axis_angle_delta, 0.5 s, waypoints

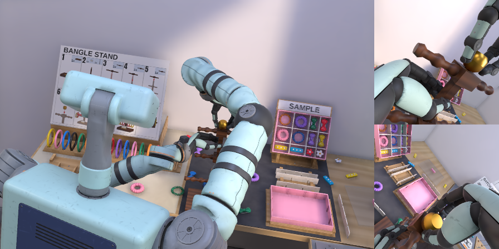R 609 -97 1062, 0 1 -100, 45 -89 0, 21, tips 10 21 104, 18 54 105, 3 54 105. L 607 -93 990, 44 -89 -11, -90 -45 -1, 7, tips 14 -28 104, 18 -48 105, 6 -48 105. Base. Camera -542 -431 1801, 79 31 -53, 41 -91 9

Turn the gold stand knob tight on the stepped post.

right position: 0.0 -0.1 0.0; rotation: -1.00 0.08 -0.06 0.3; gripper: 3.2; thumb: 0.1 -0.4 0.0; index: 0.0 0.6 0.0; middle: 0.0 0.7 0.0
left position: -0.1 -0.1 0.0; rotation: 0.83 0.43 -0.36 0.2; gripper: 0.0; thumb: 0.5 -3.6 -2.1; index: -0.2 2.6 -1.5; middle: -0.2 1.6 -0.9
base: 0.0 0.0 0.0
